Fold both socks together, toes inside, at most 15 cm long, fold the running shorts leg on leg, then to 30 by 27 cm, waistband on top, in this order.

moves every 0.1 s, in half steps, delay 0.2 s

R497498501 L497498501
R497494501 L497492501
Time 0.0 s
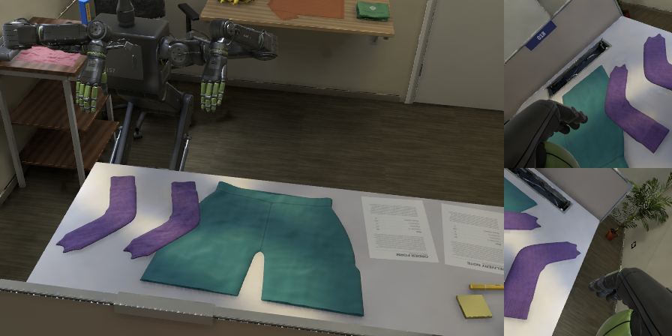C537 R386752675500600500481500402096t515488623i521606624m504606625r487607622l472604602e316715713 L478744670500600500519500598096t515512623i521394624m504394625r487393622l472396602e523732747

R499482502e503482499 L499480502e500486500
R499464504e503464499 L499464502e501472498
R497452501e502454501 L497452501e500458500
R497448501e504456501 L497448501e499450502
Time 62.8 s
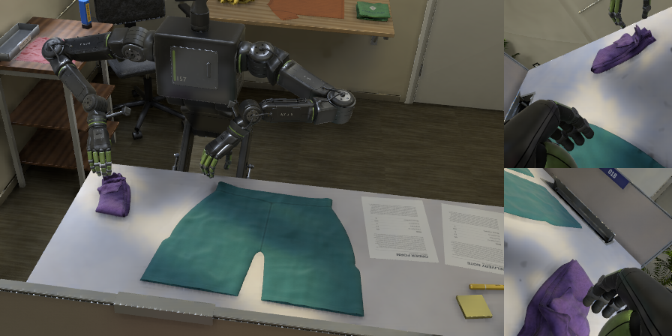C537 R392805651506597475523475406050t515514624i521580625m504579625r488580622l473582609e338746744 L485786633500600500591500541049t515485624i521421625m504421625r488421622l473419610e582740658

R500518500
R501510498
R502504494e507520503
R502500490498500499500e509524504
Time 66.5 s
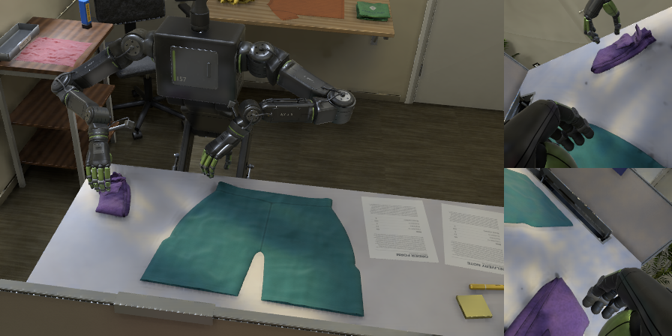C537 R396803629503598482514481403043t515518624i521576625m504575625r488576622l473577609e347770723 L485786632500600500591500541049t515485624i521421625m504421625r488421622l473419610e582740658

R505500483508508501500i500499500m500499500
R506498481510510502500t501516497i500492499m500496499
R506498481512512503500t500505499i500498500m500498500
R506498479511512500500t501514497i500492499m500495499
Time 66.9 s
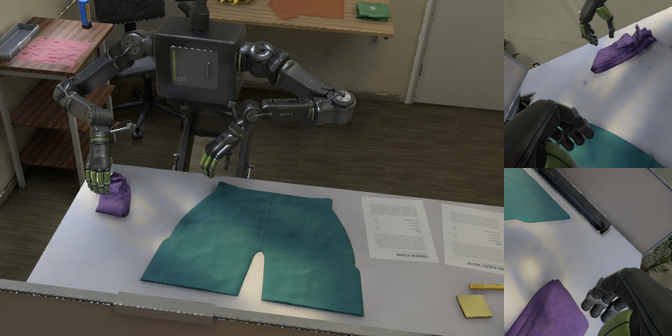C537 R397803624501599490506490401026t516529623i521569625m504571625r488573622l473574609e351774716 L485786632500600500591500541049t515485624i521421625m504421625r488421622l473419610e582740658

R506500479511512500500t499492502i500503501m500501501
R506500481513512501500
R506498481513512501500
R506500481513512501500t500497500m500501500
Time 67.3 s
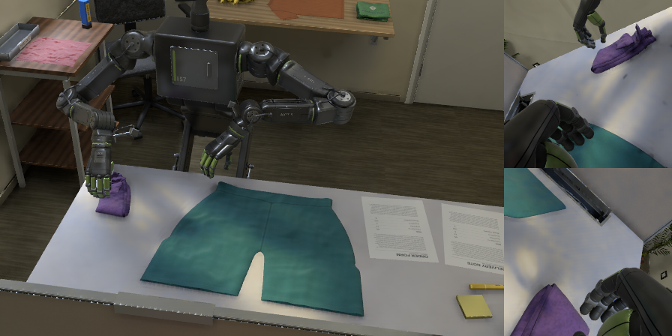C537 R398803620500600499497499400032t515524625i521571625m504571626r488573622l473574609e355776706 L486786632500600500591500541049t515485624i521421625m504421625r488421622l473419610e582740658

R505500483511512500500
R505500483512512498500
R504502484512512498500
R504504484512512498500
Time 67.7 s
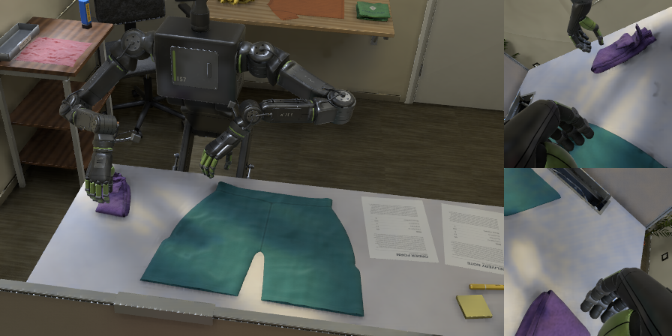C537 R399804616501600507489507401034t515522624i521572626m504571626r488573622l473574609e360777698 L486786632500600500591500541049t515485624i521421625m504421625r488421622l473419610e582740658

R503504486512510498500
R503506486511510500500
R503514488509512499500e508490475
R504522491510510497500e506492481
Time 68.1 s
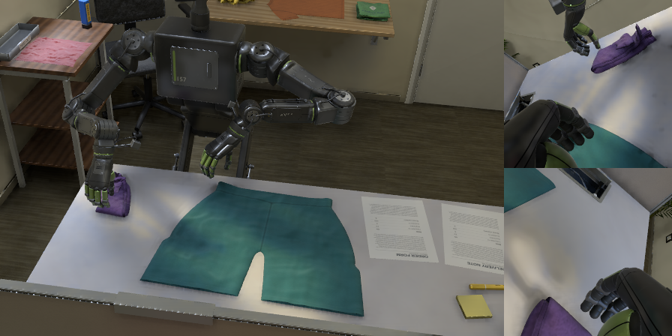C537 R400805613503599516480516403034t515522624i521572626m504571626r488573622l473574609e364777691 L486786632500600500591500541049t515485624i521421625m504421625r488421622l473419610e582740658

R500524494507508499500
R501524496505506498500
R500522500
R501518503
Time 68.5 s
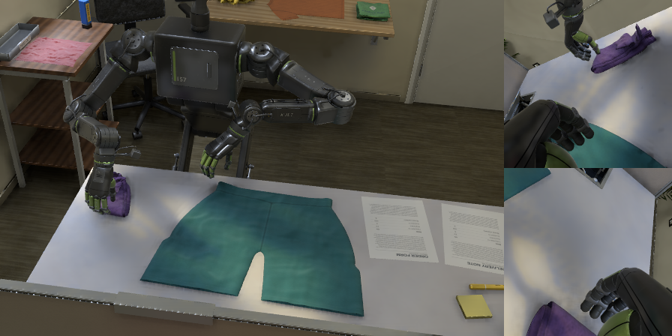C537 R401811611506597522474523406034t515522624i521572626m504571626r488573622l473574609e366776688 L486786632500600500591500541049t515485624i521421625m504421625r488421622l473419610e582740658

R499516502
R499514502
R501512503
R501510503
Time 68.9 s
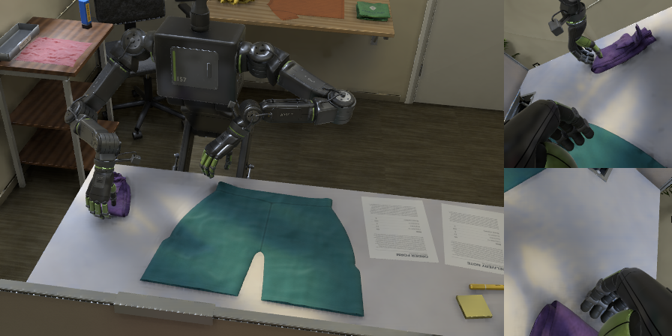C537 R401815611506597522474523406034t515522624i521572626m504571626r488573622l473574609e366777689 L486786632500600500591500541049t515485624i521421625m504421625r488421622l473419610e582740658

hold
R499502504
Ri501500500
hold
Rt500505500i500495500m500494500r500495500l500495500
R500500504
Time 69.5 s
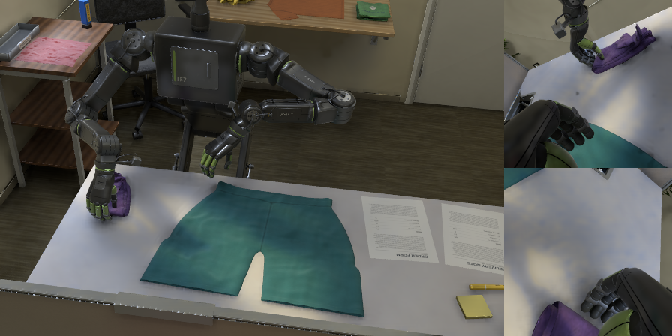C537 R401816612506597522474522406033t515523624i521571625m504571626r488572622l473574609e366778690 L486786632500600500591500541049t515485624i521421625m504421625r488421622l473419610e582740658

R500500506i500495500m500494500r500494500l500495500
R500500506t500504500i500495500m500494500r500494500l500495500
R500498506t500504500i500495500m500494500r500494500l500495500
R501498507t500504500i500495500m500494500r500494500l500495500
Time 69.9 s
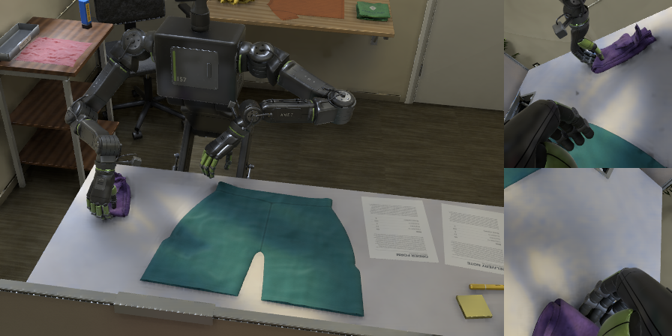C537 R401817612506597522474523406020t515528624i521564625m504563626r488564622l472567609e366778690 L486786632500600500591500541049t515485624i521421625m504421625r488421622l473419610e582740658

Rt500504500i500495500m500494500r500494500l500495500
R500498504t500504500i500495500m500494500r500494500l500495500
R500498506t500505500i500495500m500494499r500494500l500495500
R501500507t500506500i500494500m500494499r500494500l500495500
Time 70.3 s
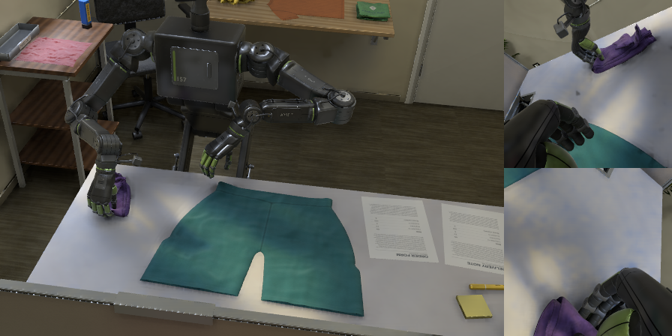C537 R401816613506597522474523406011t515531625i521558626m504556626r488557622l472561609e366778691 L486786632500600500591500541049t515485624i521421625m504421625r488421622l473419610e582740658

R501500507t500506500i500494500m500494500r500494500l500495500
R501498507t500508499i500493499m500494499r500494499l500495500
R500500506t500504499i500492498m500494499r500495499l501495500
R500500506t501515495i499491497m500495497l501495500
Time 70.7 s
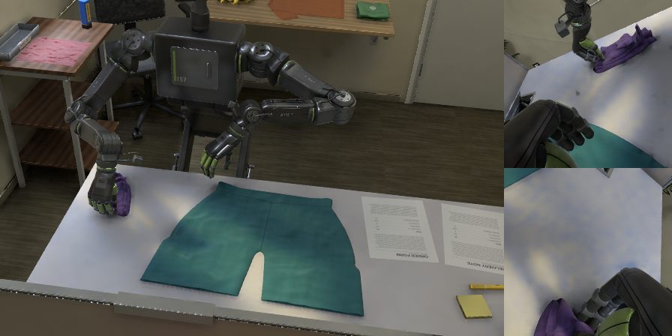C537 R401816614506597522474523406005t515533626i521554627m504552627r488550622l472554609e365778691 L486786632500600500591500541049t515485624i521421625m504421625r488421622l473419610e582740658

R501500507t503535485i498482492m501490494
Rt507549472i497474486m502486491
Rt508552467i498470483m502484490l500499500
Ri499470484
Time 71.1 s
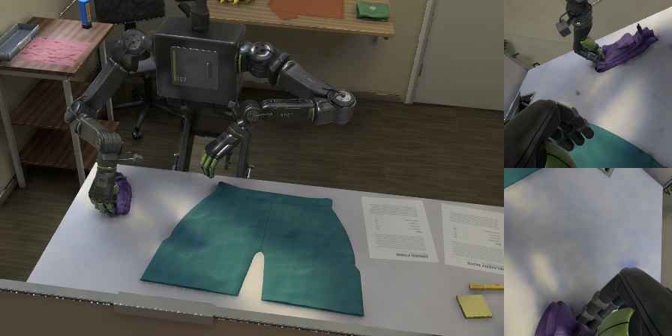C537 R402816615506597522474523406002t514535625i519553626m503551626r488547621l473550609e365778692 L486786632500600500591500541049t515485624i521421625m504421625r488421622l473419610e582740658

hold
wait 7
R499494502
R499488504497498501500
R499484504496496500500
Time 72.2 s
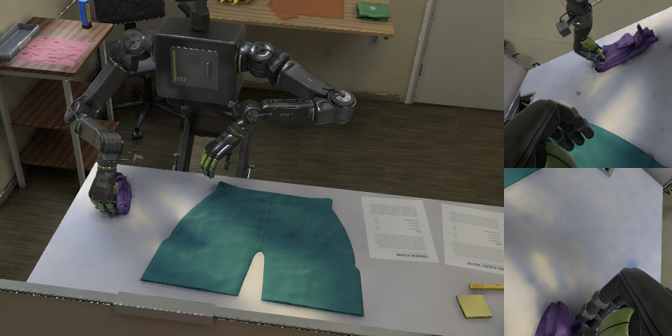C537 R402816615506597522474523406002t515536625i521553626m503552626r488547621l473549609e365778692 L486786632500600500591500541049t515485624i521421625m504421625r488421622l473419610e582740658

R500480504496496500500
R500478506497494501500
R500478506496494500500e496498505
R499476508496494500500e495500507
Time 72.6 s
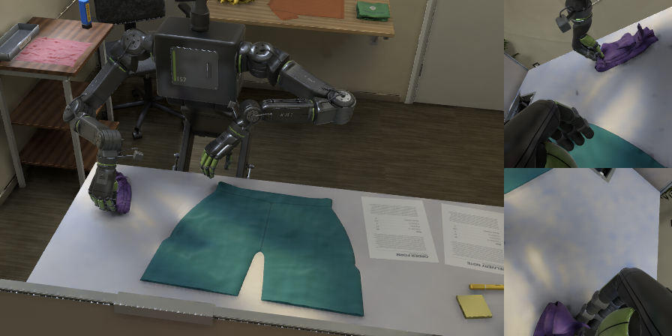C537 R402813616505598520477520405001t515536625i521553626m503552626r488547621l473549609e363777692 L486786632500600500591500541049t515485624i521421625m504421625r488421622l473419610e582740658

R498478510495492502500
R498476510493492501500
R499476513493492501500
R498478514493490501500
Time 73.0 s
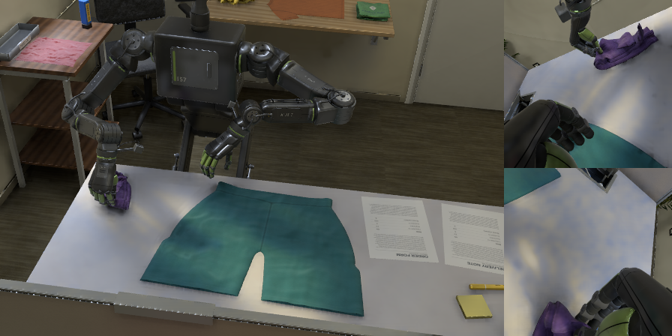C537 R401808617503599516482516403001t515536625i521554627m503552626r488547621l473549609e361776694 L486786632500600500591500541049t515485624i521421625m504421625r488421622l473419610e582740658

R498478514492490499500
R500478517492490499500i497469483
R497480518491488501500
R497480523488486502500
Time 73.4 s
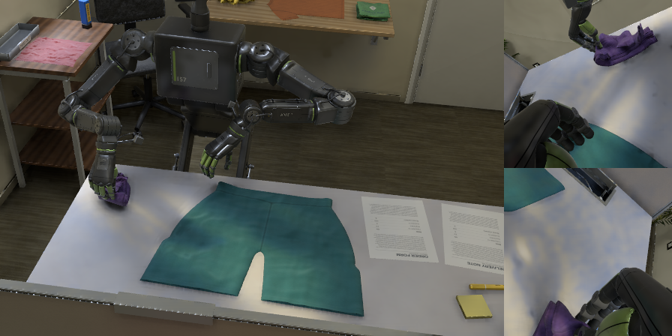C537 R401803620501600510490510401001t515536625i521554627m503552627r488547621l473549609e357775698 L486786632500600500591500541049t515485624i521421625m504421625r488421622l473419610e582740658

R498480527487484501500
R497478529486484498500
R494480530486484498500
R494482532486484498500t507549468
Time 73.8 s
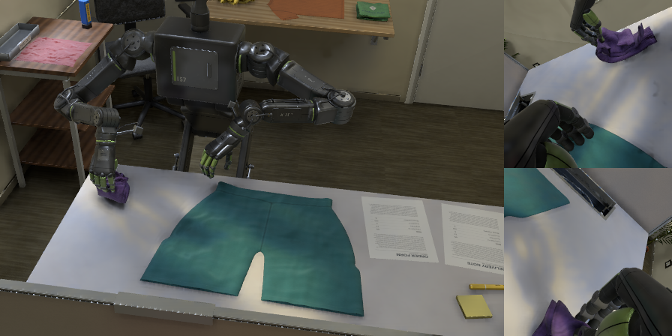C537 R401799625500600500502500400001t516537625i521554627m503552627r488547621l473549609e352772705 L486786632500600500591500541049t515485624i521421625m504421625r488421622l473419610e582740658

R495484535486484498500
R495488535486484498500
R495490535486484497500
R495494535486486497500e477468557
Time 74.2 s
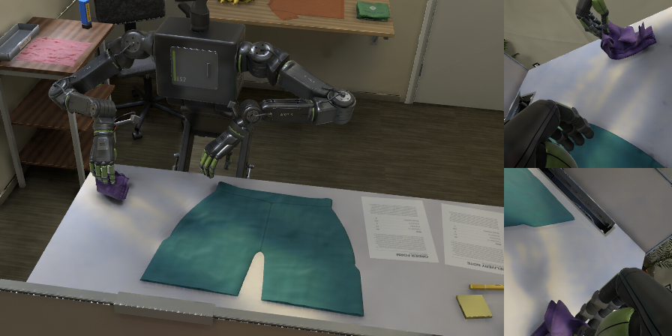C537 R399796632501599489514489402001t516537625i521554627m503552627r488547621l473549609e345766717 L485786632500600500591500541049t515485624i521421625m504421625r488421622l473419610e582740658

R494498532488488497500
R494500532488488497500
R494500532489490496500
R494502532489490496500
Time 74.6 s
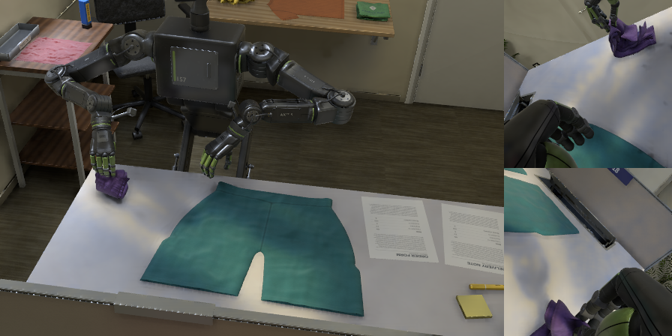C537 R398795637504598481522480405001t517537624i521555627m503552627r488547621l473549609e340758729 L485786632500600500591500541049t515485624i521421625m504421625r488421622l473419610e582740658

R494502532491490496500
R492502531490492498500
R493504527491494496500e492454531
R496504526493494497500e497468529
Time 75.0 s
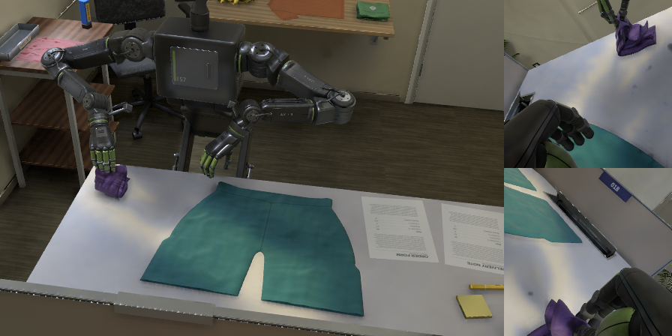C537 R397796645509596472530471409001t517538624i521555627m503552627r488547621l473549609e336745738 L485786632500600500591500541049t515485624i521421625m504421625r488421622l473419610e582740658

R497504525493494497500e498472525
R499506523494494498500e502486527
R498510521494496498500e510508534
R495512517494498498500e513518538
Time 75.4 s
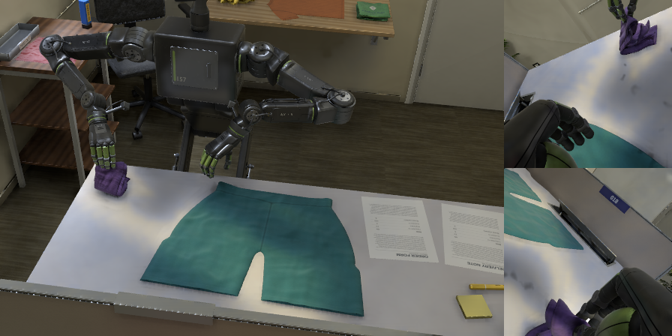C537 R396797649512594468533466412001t517538624i521555627m503552627r488547621l473549609e336739743 L485786633500600500591500541049t515485624i521421625m504421625r488421622l473419610e582740658

R493512517496498499500e513516533
R497512514496498499500
R497512512496498499500
R498512510
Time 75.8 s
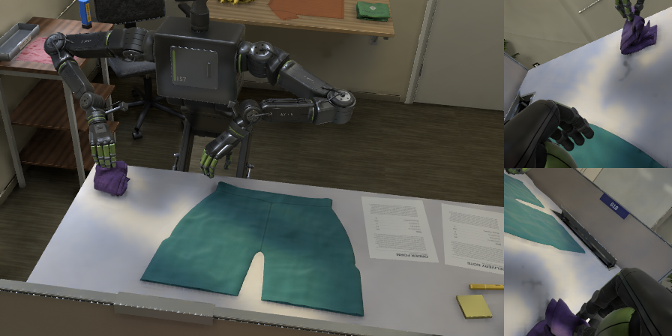C537 R396800653515592464535461415001t517538624i521556627m503552627r488547621l473549609e339743751 L485786633500600500591500541049t515485624i521421625m504421625r488421622l473419610e582740658

R499510508498500499500e511516520
R500504506
hold
hold
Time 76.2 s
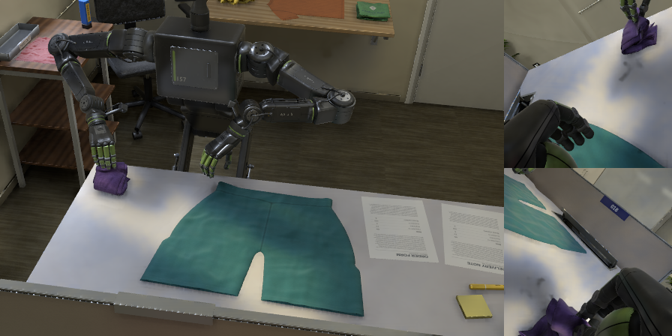C537 R395802655516592463535460415001t517538624i521556627m503552627r488547621l473549609e341745755 L485786633500600500591500541049t515485624i521421625m504421625r488421622l473419610e582740658

hold
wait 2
R503500497
hold
hold
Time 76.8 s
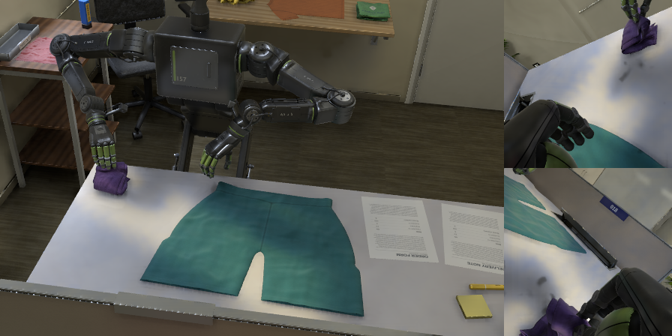C537 R395802655516592463535460415001t517538624i521556627m503552627r488547621l473549609e341745754 L485786633500600500591500541049t515485624i521421625m504421625r488421622l473419610e582740658

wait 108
R500498500
R500494494499502502500
R501492487501504503500
R502490484506506502500e500516485
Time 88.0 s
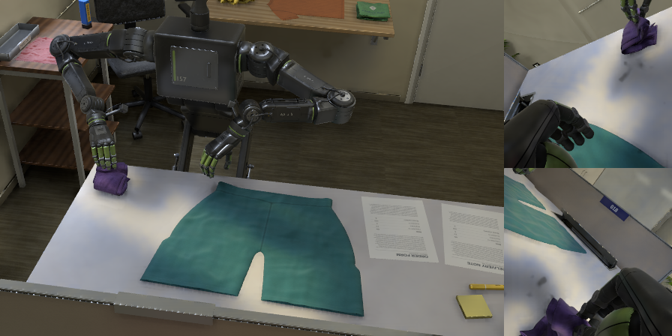C537 R396802654515592463535460415001t517538624i521556627m503552627r488547621l473549609e341746754 L485786633500600500591500541049t515485624i521421625m504421625r488421622l473419610e582740658

R503490482508508501500e500522483
R503490477507510503500e501526477
R503490475507510503500e499524471
R503490475507510503500e502526468
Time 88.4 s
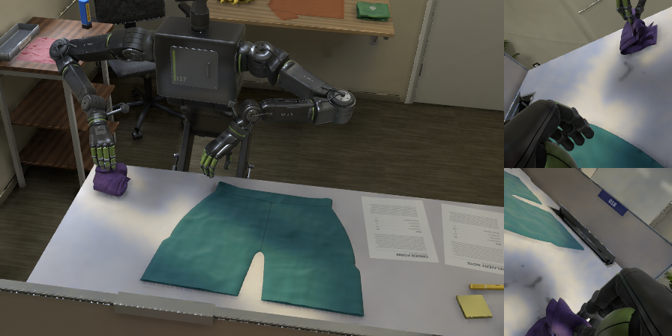C537 R396800650511594467530465411001t517538624i521556627m503552627r488547621l473549609e341750750 L485786633500600500591500541049t515485624i521421625m504421625r488421622l473419610e582740658

R502492473507512503500e505534467
R502492473510514502500
R503492471510514502500
R505492472512514503500
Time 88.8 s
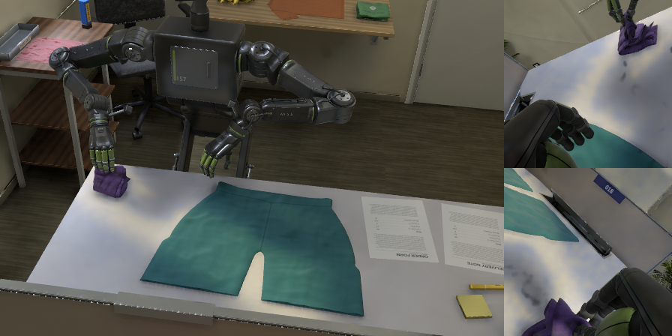C537 R396799644507596472522471407001t517538624i521555627m503552627r488547621l473549609e342758742 L485786633500600500591500541049t515485624i521421625m504421625r488421622l473419610e582740658

R505496472512514503500e514540450
R504498469512514503500e516536444
R504500469512516503500
R505502472514518502500
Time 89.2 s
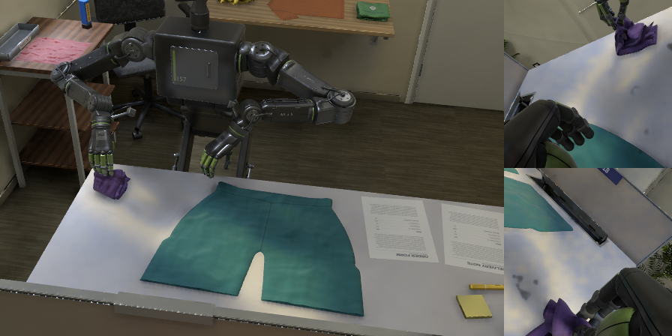C537 R396798638502598480512480403001t517538624i521555627m503552627r488547621l473549609e345767731 L485786632500600500591500541049t515485624i521421625m504421625r488421622l473419610e582740658

R505506472514518502500
R503508471515518500500
R505510472515518500500
R504512474515518500500
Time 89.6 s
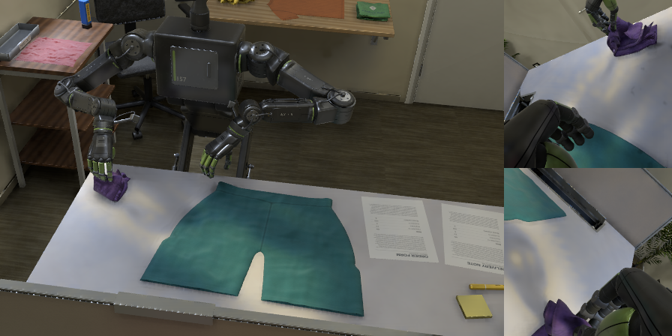C537 R397799633500599490500490401001t516538624i521555627m503552627r488547621l473549609e351775718 L485786632500600500591500541049t515485624i521421625m504421625r488421622l473419610e582740658

R503512475513516499500
R503512477513516499500
R504514480513516499500
R504514480512514498500
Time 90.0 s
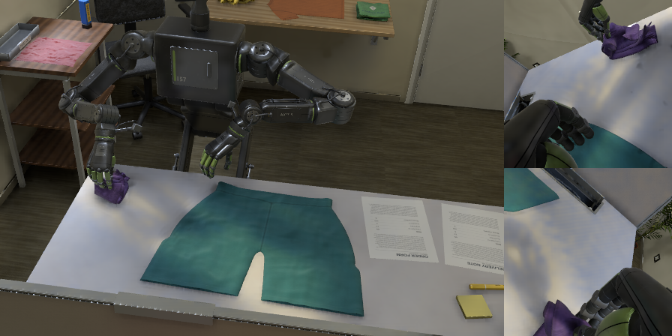C537 R398803626501600502486503401001t516538624i521555627m503552627r488547621l473549609e357779708 L486786632500600500591500541049t515485624i521421625m504421625r488421622l473419610e582740658

R501516481512512498500
R502518486509512499500
R501520487509512499500
R501520487510510497500e506496479
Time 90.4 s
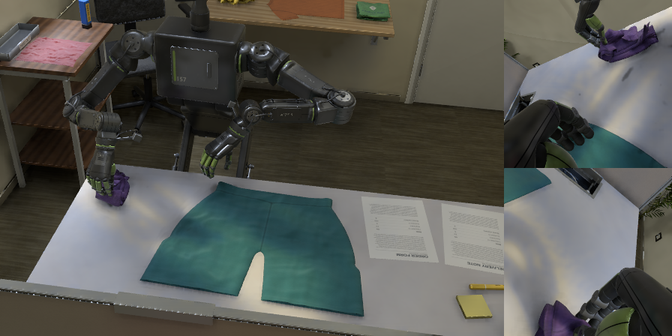C537 R398807622503599511476511404001t516537624i521555627m503552627r488547621l473549609e362781701 L486786632500600500591500541049t515485624i521421625m504421625r488421622l473419610e582740658

R503520488508508497500e501492481
R501518492505508498500e500492485
R500516494505508498500t507550468i496466482m503481490e501494487
R499514493505506498500
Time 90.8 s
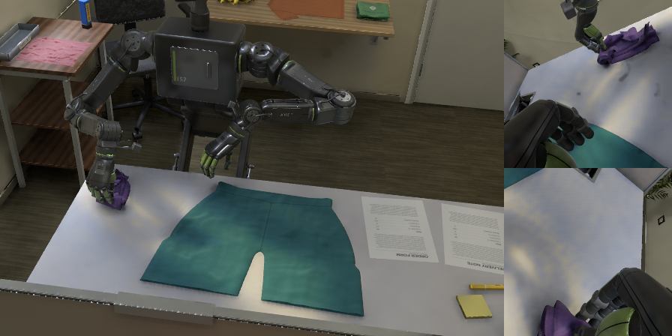C537 R399812620505598517469518406001t516537624i521555627m503552626r488547621l473549609e363780697 L486786632500600500591500541049t515485624i521421625m504421625r488421622l473419610e582740658

R500512496504506500500
R501506498t507551467
hold
Rm503480489
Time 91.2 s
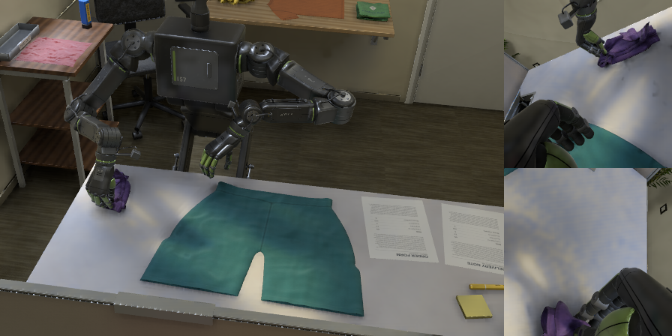C537 R399814619507598520466521408001t516537625i522554627m502552627r488547621l473549609e364779695 L486786632500600500591500541049t515485624i521421625m504421625r488421622l473419610e582740658

hold
hold
hold
R499498504
R499498504501500498500
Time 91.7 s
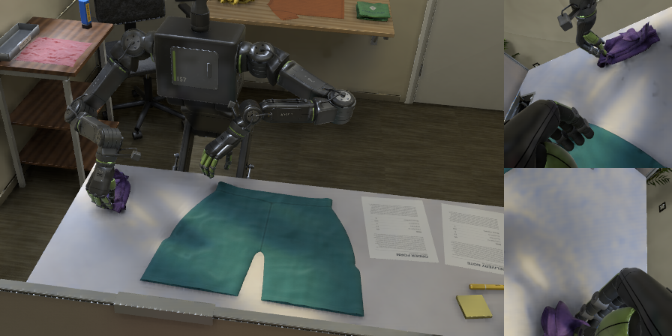C537 R399814619507598519466521408001t516537625i522554627m504552628r488547621l473549609e364779695 L486786632500600500591500541049t515485624i521421625m504421625r488421622l473419610e582740658

hold
hold
Rt507550468
R498498499t504537481i497478490m501490493r499507501l498507501
R499498497t500506496i499501498m500509497r499515501l498515501
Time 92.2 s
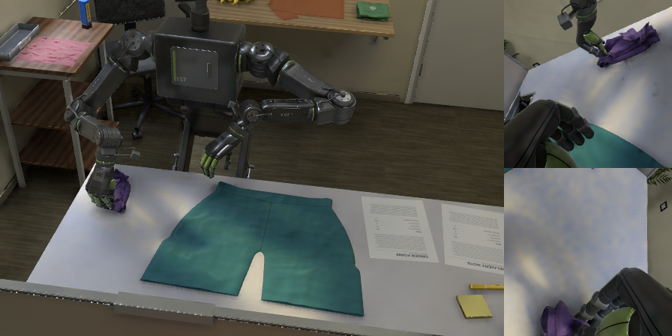C537 R399814619507598520466521408001t516537625i522554627m504552628r488547621l473549609e364779695 L486786632500600500591500541049t515485624i521421625m504421625r488421622l473419610e582740658

R499498497497500501500t499483500i499518499m500517498r499522500l500526500
R499498497t499478500i498521499m500519498r501517500l501520499
R499498497t499478500i499519498m500515499r501511499
R499498497t500492500i500507499m500507500r501507500l501504499
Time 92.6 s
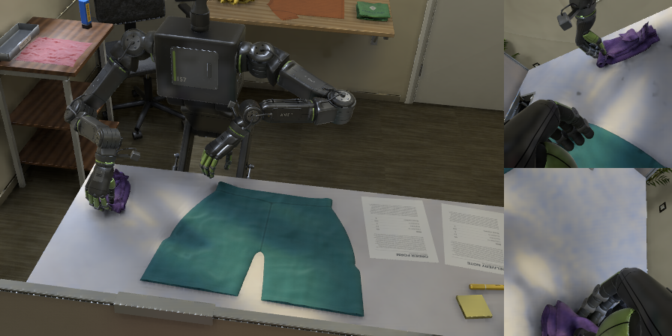C537 R398814618507598519466520408035t515522625i521573626m504572625r487570622l472575610e364779695 L486786632500600500591500541049t515485624i521421625m504421625r488421622l473419610e582740658

R499498497t500499500i501500500r500505500l501502500
R499498497
R499498497t500501500i500499500
R499498497
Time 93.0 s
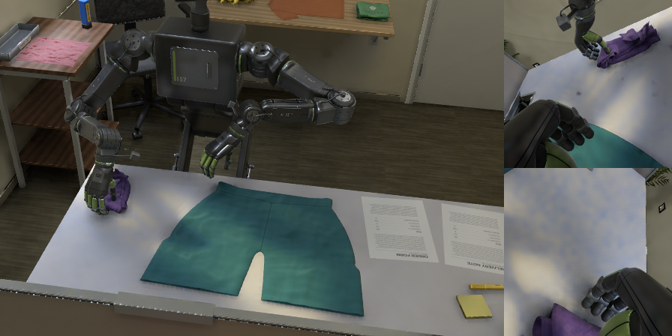C537 R398814617507598519466520408043t515518624i521575625m504576625r488576622l473577609e364779694 L486786632500600500591500541049t515485624i521421625m504421625r488421622l473419610e582740658

R499498497497500501500
hold
hold
hold
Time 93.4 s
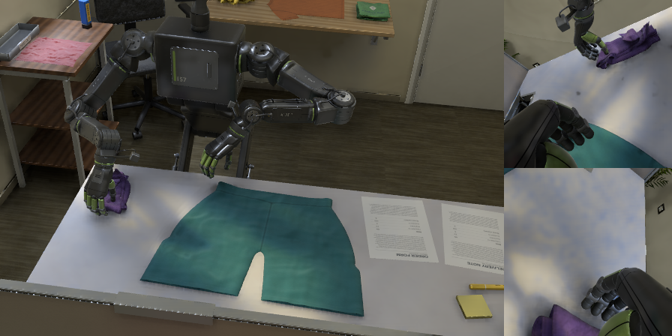C537 R398814616506598518466519408042t515518624i521575625m504576625r488576622l473577609e364779694 L486786632500600500591500541049t515485624i521421625m504421625r488421622l473419610e582740658

R499490502500498500500
R499482502498498499500
R499476502497496501500
R499476502497496501500
R499474502495494502500
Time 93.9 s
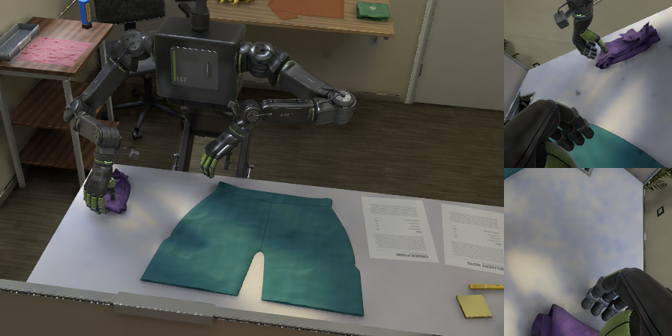C537 R398811616506598517468518407042t515518624i521575625m504576625r488576622l473577609e363778694 L486786632500600500591500541049t515485624i521421625m504421625r488421622l473419610e582740658

R499472502495492502500
R500472504493490501500
R501474509491488501500
R500476517490486503500e485498520
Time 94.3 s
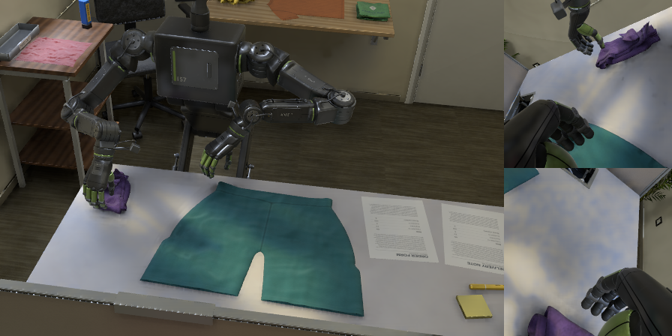C537 R398806616504599513472514405042t515518624i521575625m504576625r488576622l473577609e361776694 L486786632500600500591500541049t515485624i521421625m504421625r488421622l473419610e582740658

R499474523488482502500
R498474532487480501500
R495476539487478501500
R495478543487478501500
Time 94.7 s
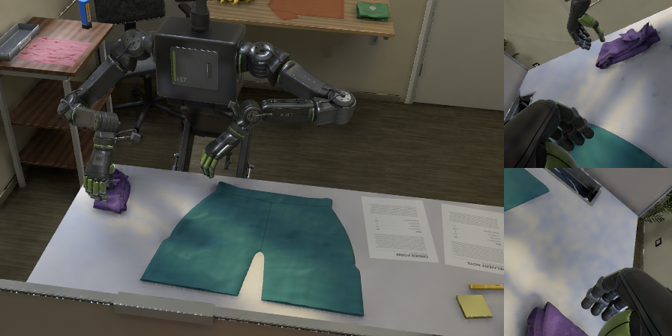C537 R398800622500600503487503401042t515518624i521575625m504576625r488576622l473577609e356774700 L486786632500600500591500541049t515485624i521421625m504421625r488421622l473419610e582740658

R497482544487480501500
R498488542487484499500
R497494540490486498500
R498496538494488500500
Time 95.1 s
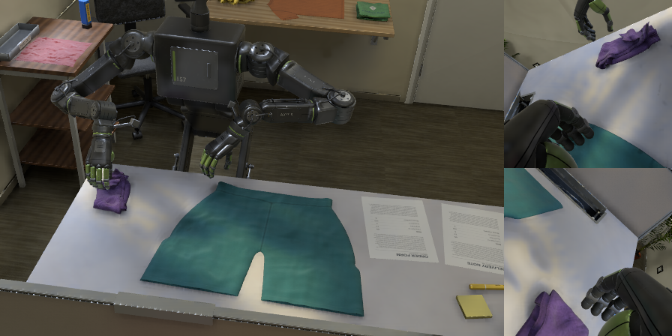C537 R397797629500600495500495400042t515518624i521575625m504576625r488576622l473577609e348770712 L486786632500600500591500541049t515485624i521421625m504421625r488421622l473419610e582740658

R496498537494490500500
R497498535494492500500e484478545
R497498533496494499500
R498500532496494499500
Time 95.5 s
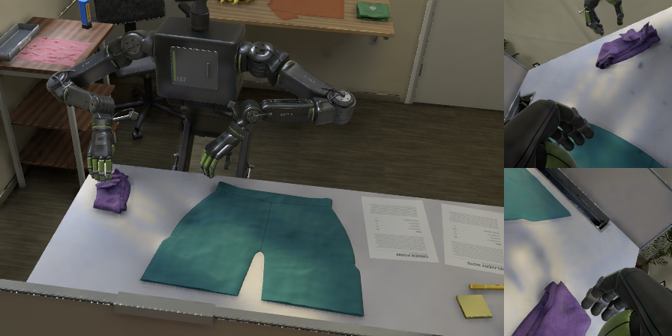C537 R396797637501599489508489401042t515518624i521575625m504576625r488576622l473577609e344764723 L485786632500600500591500541049t515485624i521421625m504421625r488421622l473419610e582740658

R497500529496494499500
R498498527
R497498525498498499500
R498498521
